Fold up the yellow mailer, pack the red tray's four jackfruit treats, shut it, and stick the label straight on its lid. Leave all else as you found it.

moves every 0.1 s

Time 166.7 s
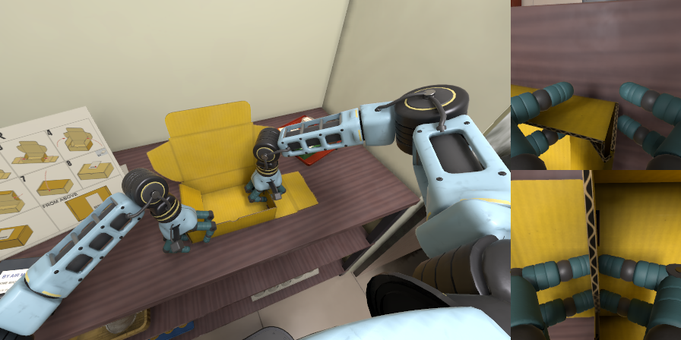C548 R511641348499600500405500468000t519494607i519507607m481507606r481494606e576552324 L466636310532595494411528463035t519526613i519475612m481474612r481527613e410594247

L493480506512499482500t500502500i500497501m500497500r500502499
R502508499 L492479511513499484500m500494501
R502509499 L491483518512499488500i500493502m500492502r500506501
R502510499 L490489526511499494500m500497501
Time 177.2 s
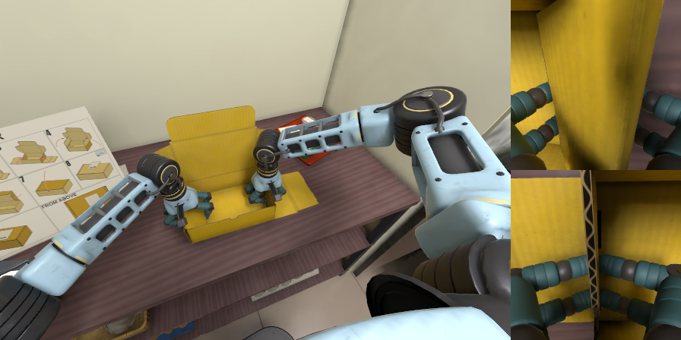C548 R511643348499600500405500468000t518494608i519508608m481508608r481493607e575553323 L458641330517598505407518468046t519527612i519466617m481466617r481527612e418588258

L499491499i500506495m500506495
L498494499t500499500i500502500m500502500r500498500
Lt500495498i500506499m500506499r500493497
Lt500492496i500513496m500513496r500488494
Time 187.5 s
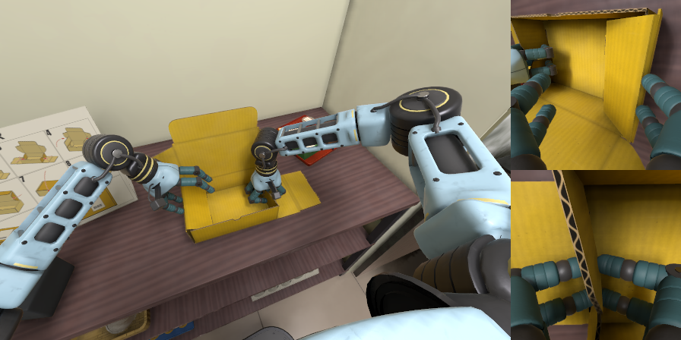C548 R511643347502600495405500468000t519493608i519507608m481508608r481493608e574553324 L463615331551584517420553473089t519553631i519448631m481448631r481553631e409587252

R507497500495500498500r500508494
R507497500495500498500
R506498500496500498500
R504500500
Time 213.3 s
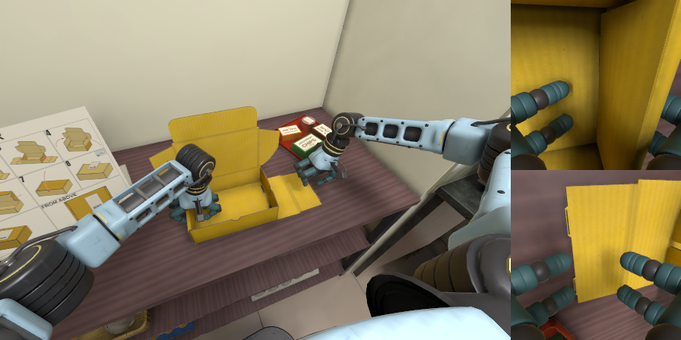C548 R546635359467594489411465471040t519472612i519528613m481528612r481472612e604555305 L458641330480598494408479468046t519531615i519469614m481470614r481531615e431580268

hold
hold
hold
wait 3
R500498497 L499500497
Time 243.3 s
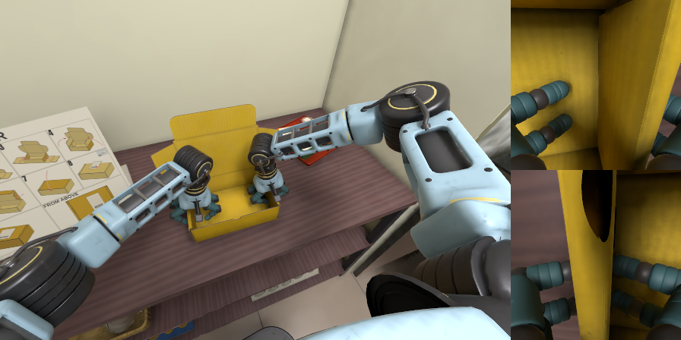C547 R516645351515599505406516470005t519497606i519519607m481519607r481498606e570552327 L458642332483598495406482470046t519531615i519469615m481469615r481531615e431581269

R501513501t500502499
R501515501i500494497m500494497 Lm500485504
R502516501
R502517502 Li500478505
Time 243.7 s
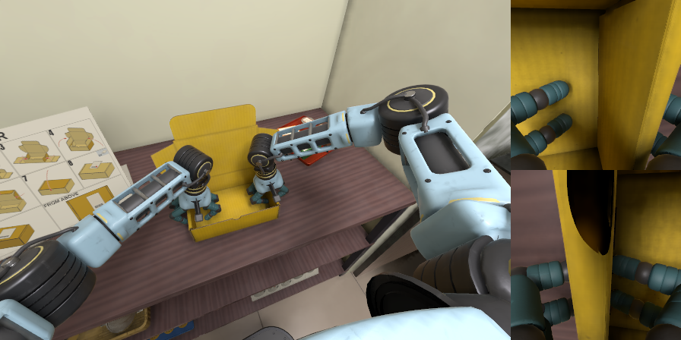C547 R516645352515599505406516470005t519497606i519518606m481519606r481498606e570553327 L458642332483598495406482469046t519531615i519469615m481469615r481531615e431581270

hold
R502517502
hold
hold
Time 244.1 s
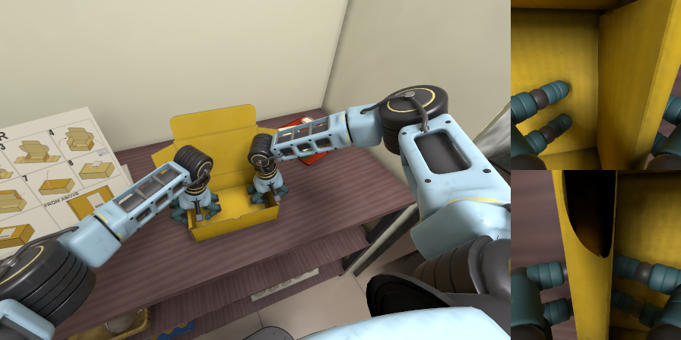C547 R516645352515599505406516470005t519497606i519518606m481519606r481498605e570553327 L458642333483598495407482469046t519531615i519469615m481469615r481531615e431581270

hold
hold
R501509502500500498500t500501499i500497499m500497499r500502499
R500502502500501500500t500501500i500501500m500501500r500501500
R500499503t500498500i500502500m500502500r500498500
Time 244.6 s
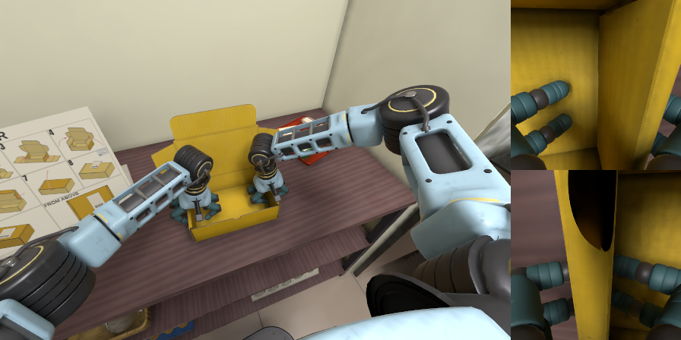C547 R516645351514599505406515470006t519497606i519519606m481519607r481498606e571553327 L458642332483598495406482469046t519531615i519469615m481469615r481531615e431581270

R500496503t500496500i500503501m500503501r500496500
R499489502t500484501i500507505m500507505r500483501
R499480502t500477505i500524522m500524522r500475506
R499469501499500501500t500480505r500479505
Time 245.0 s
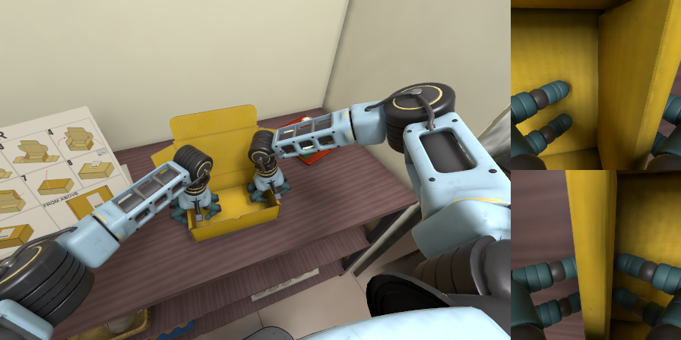C547 R516641351515599506406516471027t519484608i519527613m481527613r481485608e572552326 L459642332483598495406483470046t519531615i519469615m481469615r481531615e431581269

R499462501498499504500t500488504i500513509m500512509r500487505 L500512500
R499458499497499506500i500498494m500498494 L500503500
R501457499497499507500i500488488m500488488 L501492500
R503457496496500508500i500488488m500488488 L501476500
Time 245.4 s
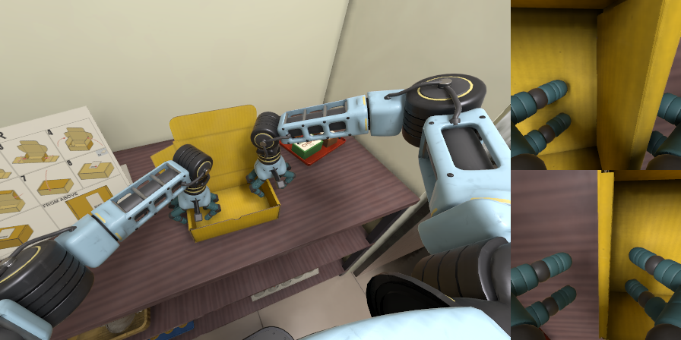C547 R516629350509600504405510470047t519472612i519536620m481536620r481473612e578547323 L458641331483598494406482470049t519531615i519466617m481466617r481531615e430580269

R506457493497500508500r500499500 L502463499
R508460490497500507500i500497496 L500451496i500495499m500501498
R508466489498500505500i500499499e521491489 L497447493501500499500i500508495m500506496
R505478491e510493494 L492450489502500493500i500511494m500507496
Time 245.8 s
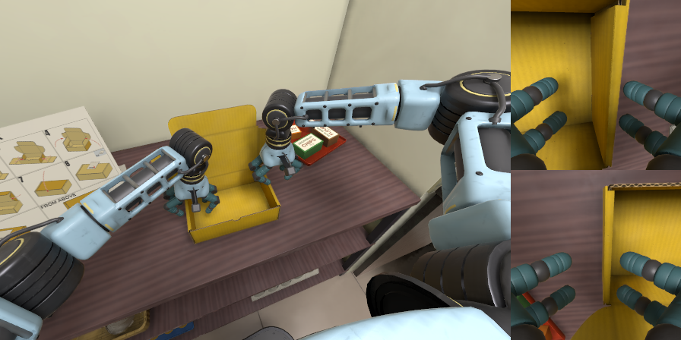C548 R518616347501600500405501470040t519472612i519528612m481528612r481472613e586544318 L458628330481598494407480469055t519531615i519460620m481464618r481531615e427576269

L488455486504500487500i500509495m500505497
R500497498 L486462484504500485500i500505497
R500500499500500500500 L486469485504500486500
L490479488503500490500i500501499
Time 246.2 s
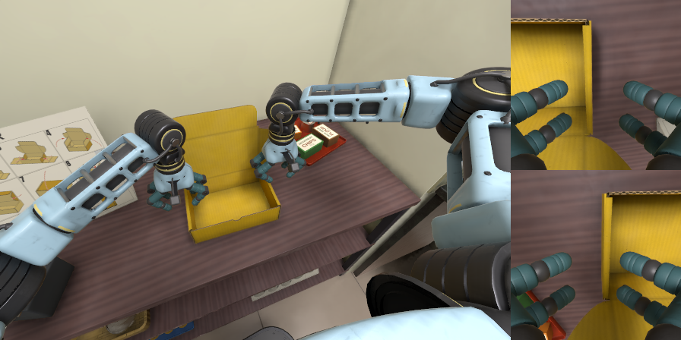C548 R518613346500600500405500469040t519472612i519528612m481528612r481472612e588543317 L456616327493600498405493469047t519531615i519468616m481468615r481531615e417574264

hold
hold
hold
hold
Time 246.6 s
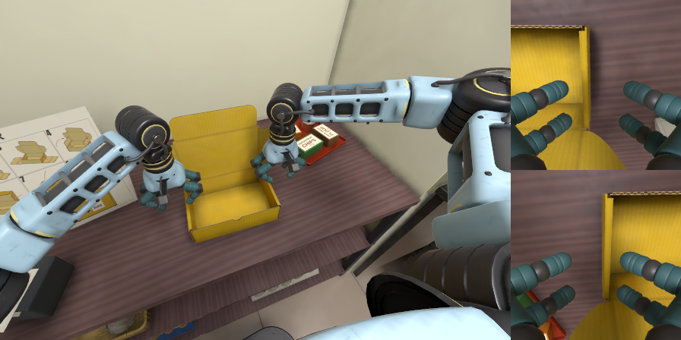C548 R519613347500600500405500469040t519472612i519528612m481528612r481472612e588543317 L454612325500600500405500469046t519531615i519469615m481469615r481531615e414575262

hold
hold
hold
R500499497
R500498496
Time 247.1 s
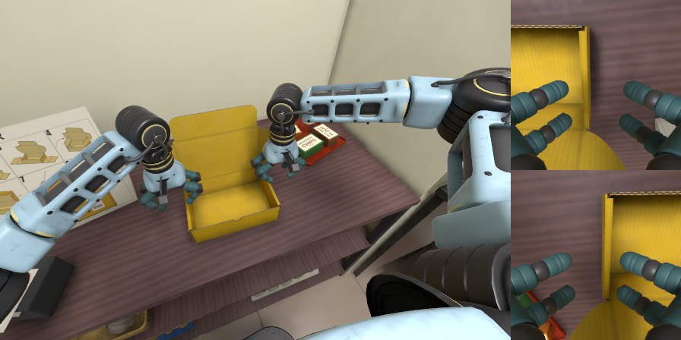C548 R519613346500600500405500469040t519472612i519528613m481528612r481472612e588543317 L454612325500600500405500469046t519531615i519469615m481469615r481531615e414575262

hold
hold
R499499497
hold
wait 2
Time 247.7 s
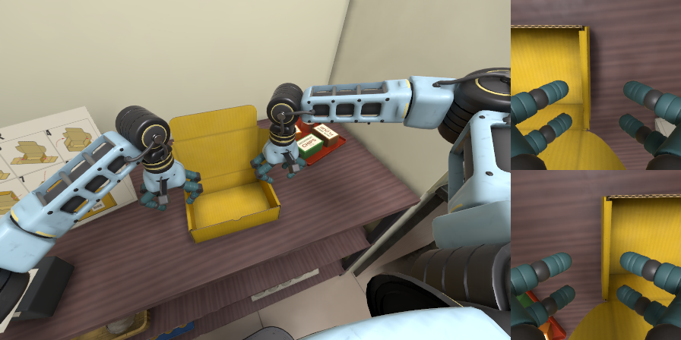C548 R519613346500600500405500470040t519472612i519528612m481528612r481472612e588543317 L454612325500600500405500469046t519531615i519469615m481469615r481531615e414575262

Lt500501501i500499501m500499501r500501501
Lt500508508i500492508m500492508r500509508
Lt500521515i500479515m500479515r500521515
Lt500528515i500471515m500471515r500529515
Lt500523509i500475510m500475510r500524510
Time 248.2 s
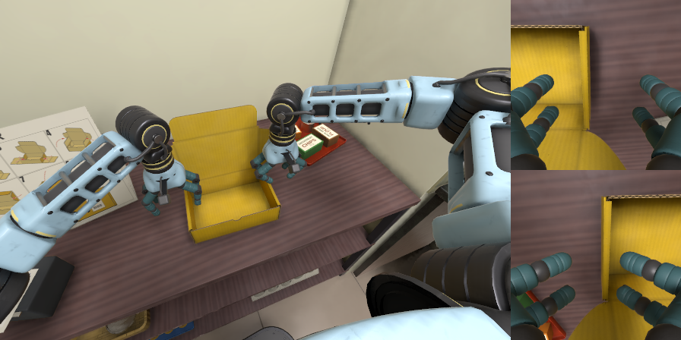C548 R519613346500600500405500469040t519472612i519528612m481528612r481472612e588543317 L454612325500600500405500469092t519555631i519447630m481447630r481553630e414575262

Li500485504
Lt500508500i500491500m500491500r500509501
Lr500505500
hold
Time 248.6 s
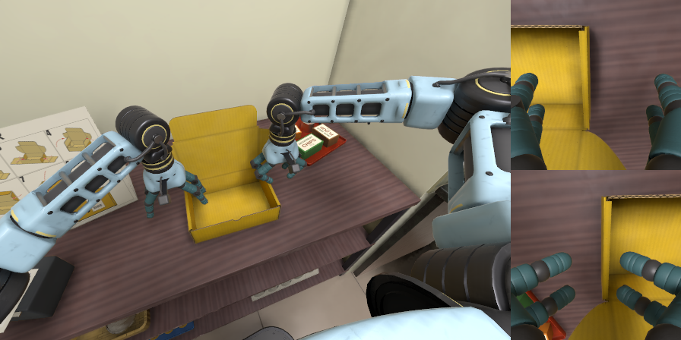C548 R519613346500600500405500469040t519472612i519528612m481528612r481472612e588543317 L454612325500600500405500469112t519566631i519435631m481434631r481566631e414575262

Rt500498502i500501502m500502502r500499502
Rt500491510i500509510m500509510r500491510
Rt500478517i500522517m500523517r500478517
Rt500470516i500530517m500530517r500470517
Rt500471509i500526511m500526511r500474511
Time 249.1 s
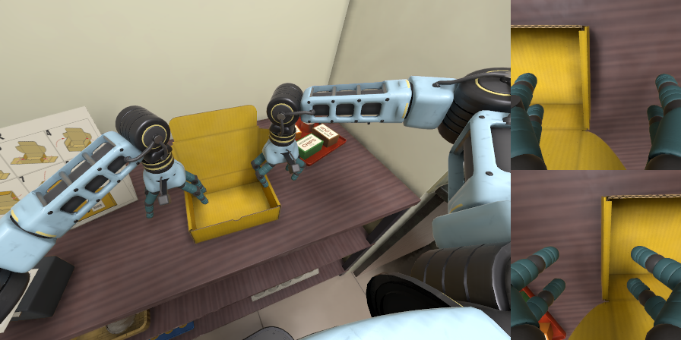C548 R519613346500600500405500469077t518452628i519546628m481546627r481454628e588543317 L454612325500600500405500469112t519566631i519434631m481434631r481566631e414575262

Rt500482503
Ri500511500m500511500r500489500
Rm500506500
hold
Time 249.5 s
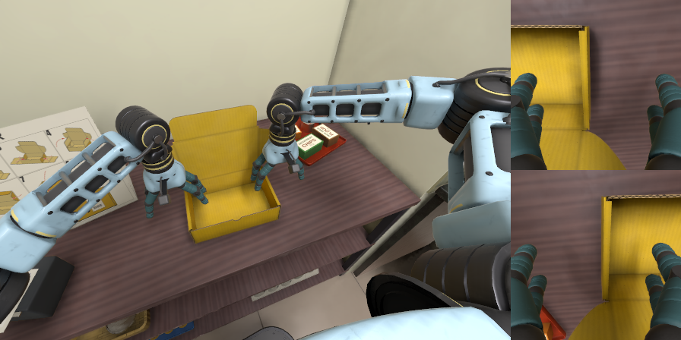C548 R519613346500600500405500469112t518434631i519564631m481564631r481436631e588543317 L454612325500600500405500469112t519566631i519434631m481434631r481566631e414575262

R502499500500498500500t500510500i500495500m500495500r500505500 Lt500489500i500511500m500511500r500489500
R507499503500493500500i500495500m500495500r500505500 Lt500488500i500512500m500512500r500488500
R514499507500486500500t500504500i500495500r500505500 L499500497500502500500t500489500i500512500m500511500r500489500
R520500511500480499500t500503500i500496500m500496500r500504500 L496500495499508500500t500490499i500511499m500510499r500490499e494494498
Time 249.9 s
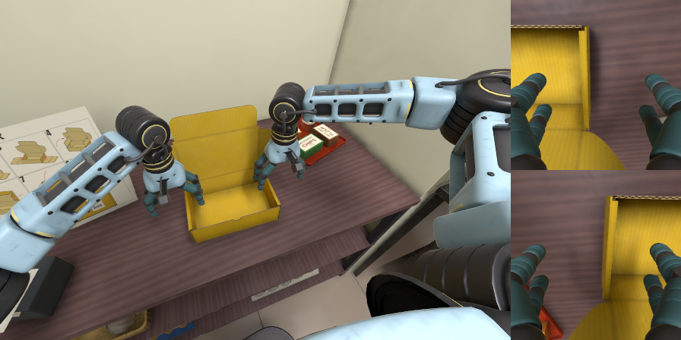C548 R520613347500600500407500464102t518443631i519561631m481561631r481439631e590543316 L454612325500600500405500469094t519555632i519445631m481444632r481555632e414575262

R525500513501476499500t500501500i500495500m500495500r500505500 L493501492499514500500t500489500i500511500m500511500r500490500e488489496
R527500514501474499500t500507501i500491502m500490502r500510502 L489501490499520499500t500489500i500511500m500511500r500489500e485489494
R527499514501474499500t500501500i500498500m500497500r500502500 L487501488498523499500t500489500i500512500m500511500r500489500e485492492
R527499514501473499500t500508501i500487502m500487502r500513502 L486501486498526499500t500489500i500512500m500511500r500489500
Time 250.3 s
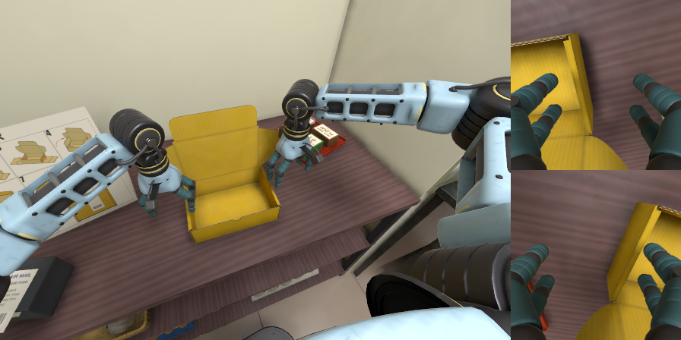C548 R528613351500600500420500440092t518446632i519554632m481554632r481446632e594544314 L452613322500600499401500487070t519543631i519457631m481456631r481544631e409572260

R527499514501473499500t500498499i500502499m500502499r500498499 L486501486498527500500t500498500i500503500m500503500r500497500
R527499515501473499500 L486502486498527500500t500489499i500518498m500518498r500482498e486493491
R527499514501473499500 L486502486498527501500t500498500i500503500m500503500r500497500e486489492
R527499514501473499500 L485501486498527501500t500485497i500521496m500520496r500480496e485487491
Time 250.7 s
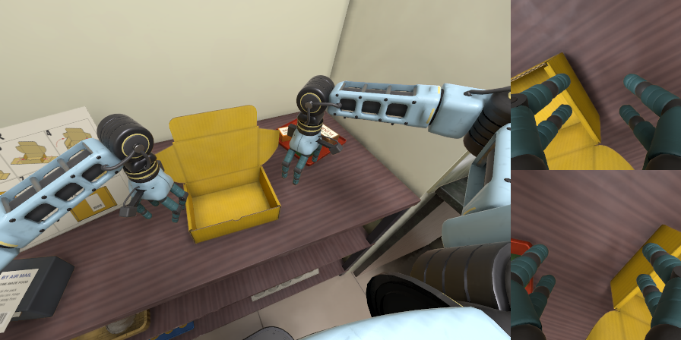C548 R537613357501600501441501419093t518445631i519555632m481554632r481446632e598546311 L447614318499600497401500517047t519533631i519470631m481468631r481532631e405570257

R527499514501473499500 L485501485498527501500t500502500i500496500m500497500r500503500e487492491
R527499514501473499500 L486501486498526500500
R527499514501474499500 L486502486498526501500
R527499514501474499500 L486502486498526501500
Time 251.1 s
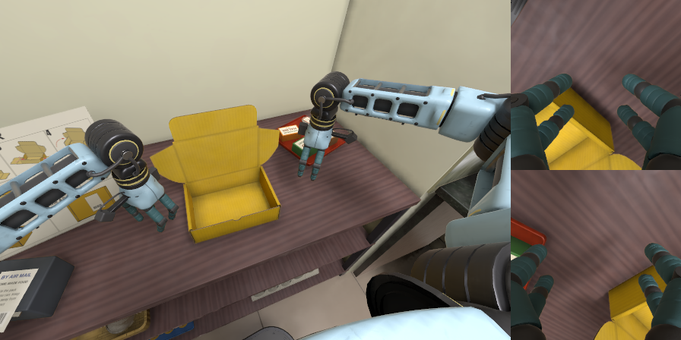C548 R545613361501600502464502407095t518444631i519556631m481555631r481445631e601547309 L443614315498600496409500541048t519533631i519469631m481468631r481532631e401568254

R527499515502473500500 L486502486498527501500
R528499515502473500500 L486501486498527501500
R527499514502473500500 L486501486498527501500
R528500514501473499500 L486501485499527501500
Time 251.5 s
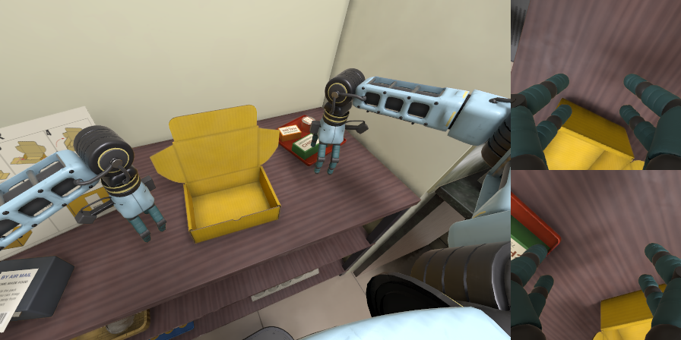C548 R555613367500600503496503400095t518444631i519556631m481555631r481445631e604548306 L438615310495600495428500569053t519535631i519466631m481466631r481534631e397567251

R527500514501473499500 L485501485499527502500
R527499514501473499500 L486502485499527502500
R526499514501475500500 L486502486499526502500
R523499512501477500500 L486502486499526502500
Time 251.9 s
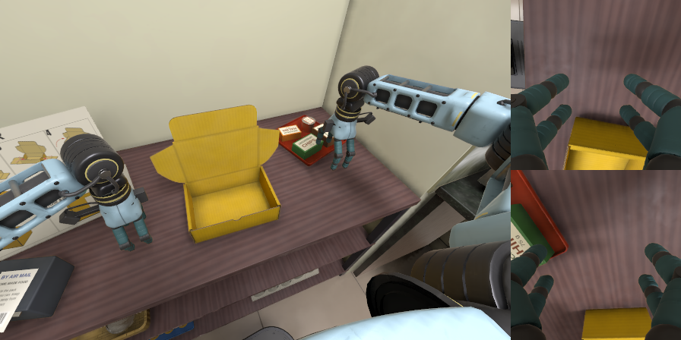C548 R563613372499600504526504403095t518444631i519556631m481555631r481445631e605549305 L434615306491600496451499587053t519535631i519466631m481466631r481534631e394566246

R518499509501482500500 L486501486499527502500
L486501486499527502500
L485502486499527502500
R501499499 L486502485499526502500
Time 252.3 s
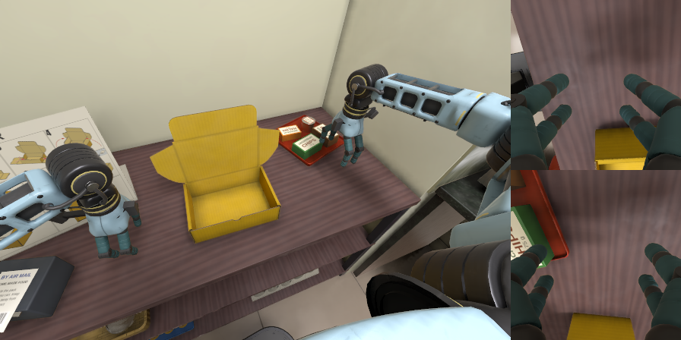C548 R568613374498600504540504409095t518444631i519556631m481555631r481445631e605549305 L429616302488599498479500598053t519535631i519466631m481466631r481534631e390565241

R500499499 L486502485499527502500
L486501485500526502500
L486501486500527502500
L486501486500527501500
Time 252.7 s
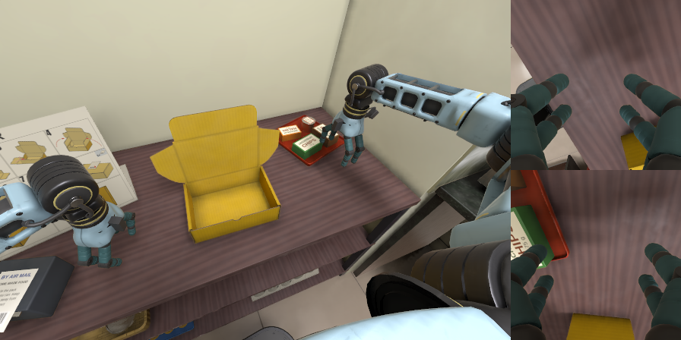C548 R568613374498600504541504409095t518444631i519556631m481555631r481445631e605549305 L425616298486599501508500600053t519535631i519466631m481466631r481534631e387564235

L486502485500527501500
L486502485500527502500
L486502485501526502500
L485501486501526502500
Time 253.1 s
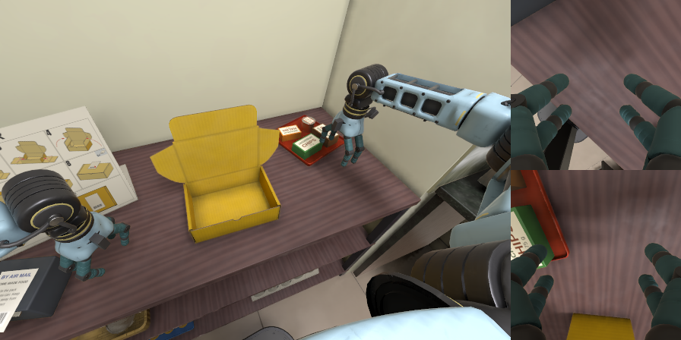C548 R568613374498600504540504409095t518444631i519556631m481555631r481445631e605549305 L421617293485599506537500593053t519535631i519466631m481466631r481534631e384563228

L486501486501526501500
L486501486501527501500
L486502485501527501500
L485502485501527502500
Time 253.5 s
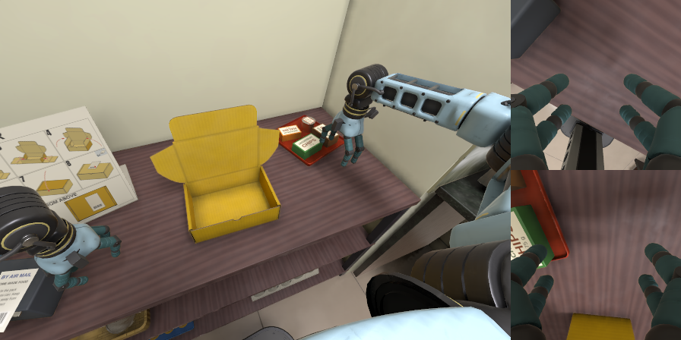C548 R568613374498600504540504409095t518444631i519556631m481555631r481445631e605549305 L417617290486598511560500580053t519535631i519466631m481466631r481534631e382562219

L485502485501527502500
L486501486501527501500
L487501487502525501500
L488501488502523501500
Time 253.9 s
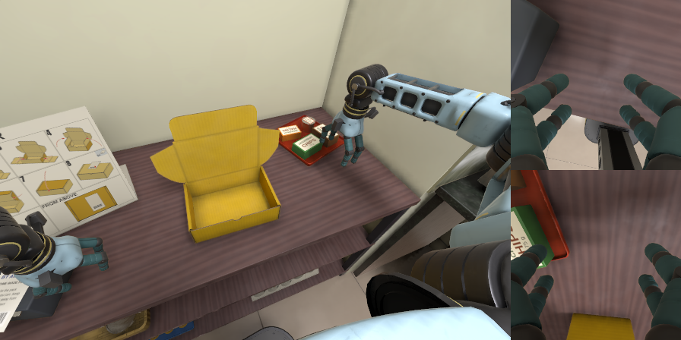C548 R568613375498600504540504409095t518444631i519556631m481555631r481445631e605550305 L412618285489598516583500556053t519535631i519466631m481466631r481534631e380560210

L490501490501517501500
L494501493500511500500
L497500496500505500500
hold
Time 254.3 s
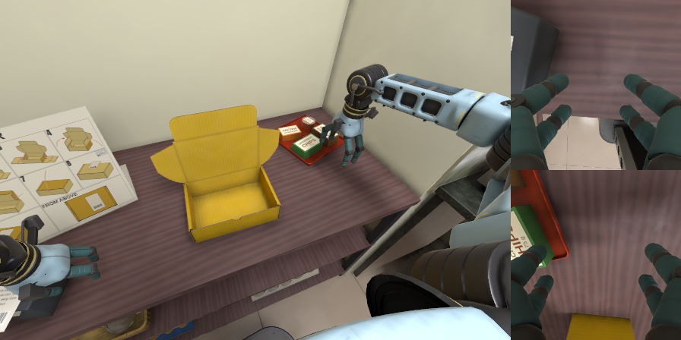C548 R568613375498600504540504409095t518444631i519556631m481555631r481445631e605549305 L410619283491598519590500543053t519535631i519466631m481466631r481534631e380559204

hold
hold
L500500499 B500498503
B498493512
B496484527
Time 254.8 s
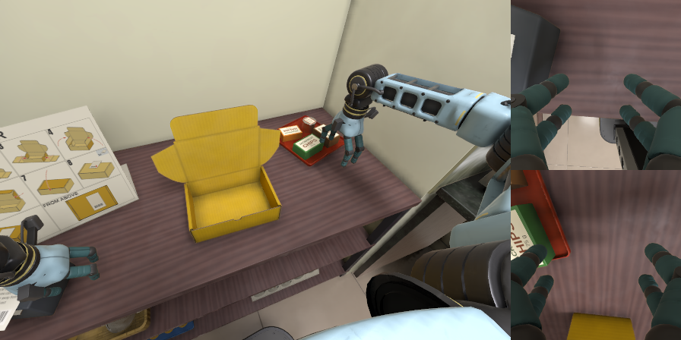C548 R568613375498600504540504409095t518444631i519556631m481555631r481445631e606550305 L410619283491598519591500542053t519535631i519466631m481466631r481534631e381559204

B494475542
B493467555
B492461565
B492456573
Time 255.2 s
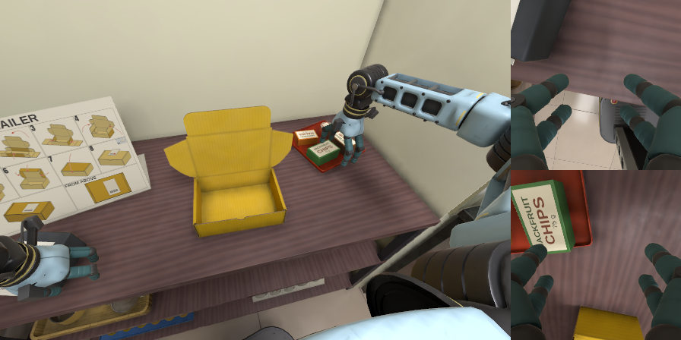C548 R568613375498600504540505409095t518444631i519556631m481555631r481445631e606550305 L410619283491598519591500542053t519535631i519466631m481466631r481534631e381559204

B491454577
B491454577
B492457573
B493460566
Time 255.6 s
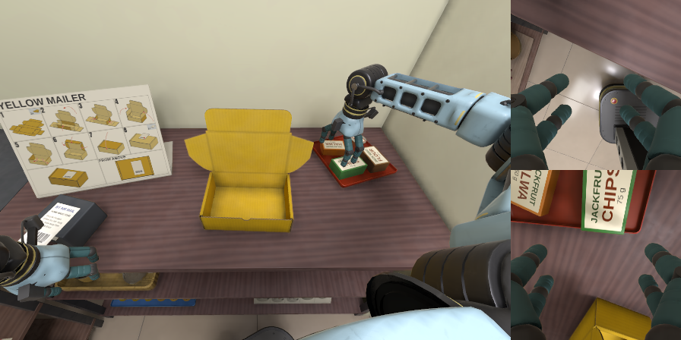C548 R568613375498600504540504409095t518444631i519556631m481555631r481445631e605550305 L409619283491598519591500542053t519535631i519466631m481466631r481534631e380559204

B493466557
B494474545
B496483531
B498491515
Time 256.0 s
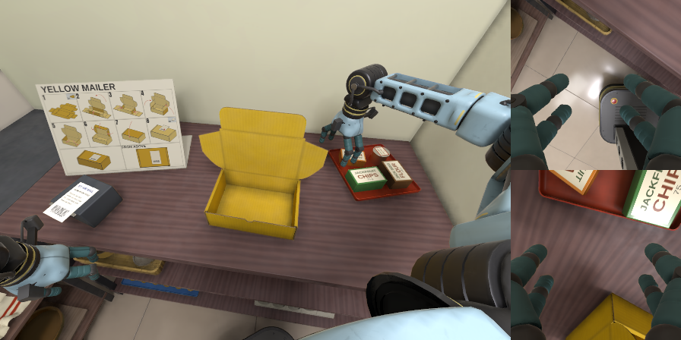C548 R567613375498600504540504409095t518444631i519556631m481555631r481445631e604549305 L409618283491598519591500542053t519535631i519466631m481466631r481534631e379559204

hold
hold
hold
hold
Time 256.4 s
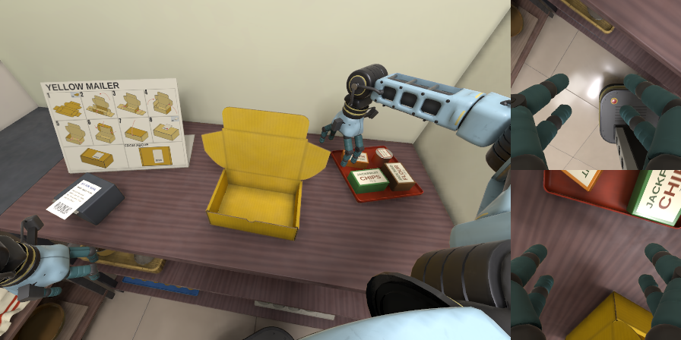C548 R568613375498600504540504409095t518444631i519556631m481555631r481445631e606549305 L410619283491598519591500542053t519535631i519466631m481466631r481534631e381559204

hold
R505499502501495500500
R509499505501490500500
R515499508501484501500
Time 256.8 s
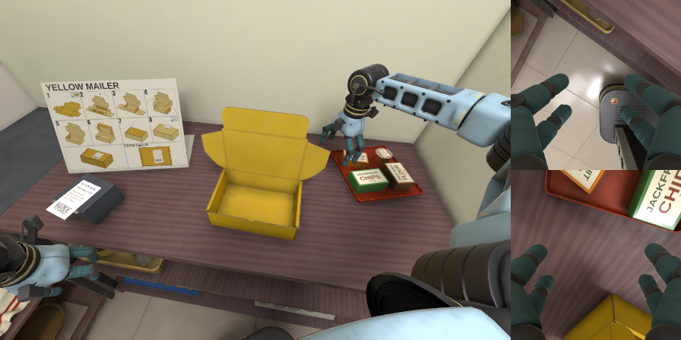C548 R569613375498600505544505410095t518444631i519556631m481555631r481445631e605550305 L410619283491598519591500542053t519535631i519466631m481466631r481534631e380559204

R520499510501479501500
R522499511501477501500
R524500512501476500500
R523500512501476500500
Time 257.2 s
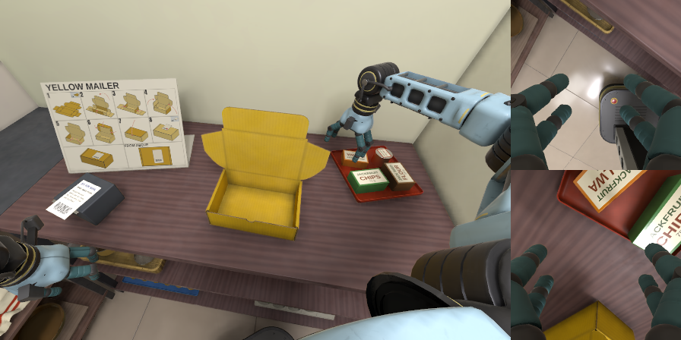C548 R575613379496600504564506423095t518444631i519556631m481555631r481445631e605550305 L409619283491598519591500542053t519535631i519466631m481466631r481534631e380559204

R523500512501476500500
R523500512501476500500
R523501512501476500500
R523502512501475501500
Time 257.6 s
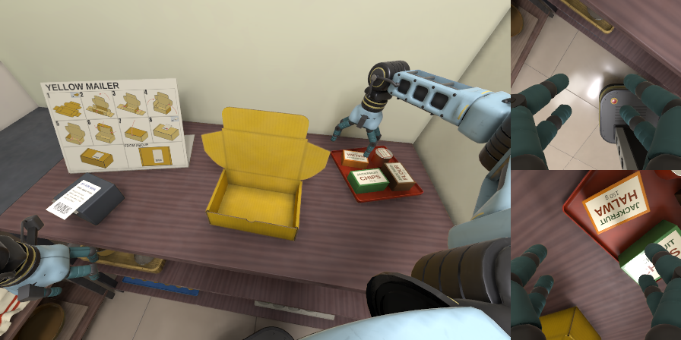C548 R583613383494600503582507443095t518444631i519556631m481555631r481445631e604550307 L410619283491598519591500542053t519535631i519466631m481466631r481534631e380559204

R523503512501475501500
R523504512501475501500
R522508512501476500500
R518515510501480500500
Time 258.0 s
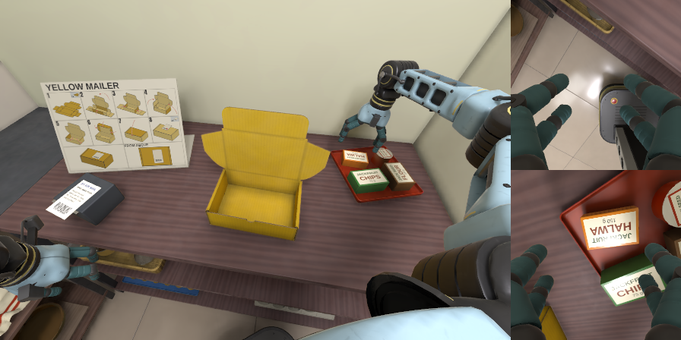C548 R590615387492600502594508467095t518444631i519556631m481555631r481445631e600551310 L410619283491598519591500542053t519535631i519466631m481466631r481534631e380559204

R513522507501486500500
R508519503501492499500
hold
hold
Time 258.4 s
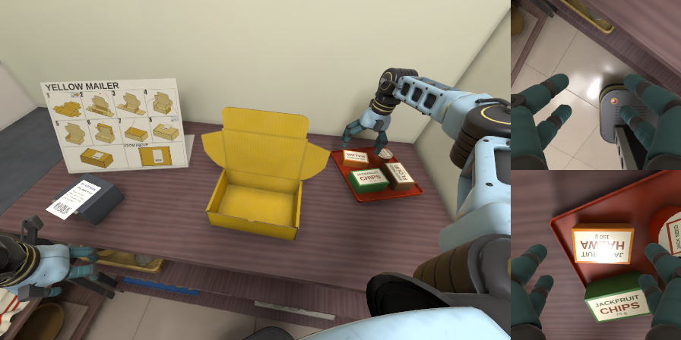C548 R593621389492600501597508479095t518444631i519556631m481555631r481445631e597553313 L410619283491598519591500542053t519535631i519466631m481466631r481534631e380559204

hold
R500499499500500500500
hold
hold
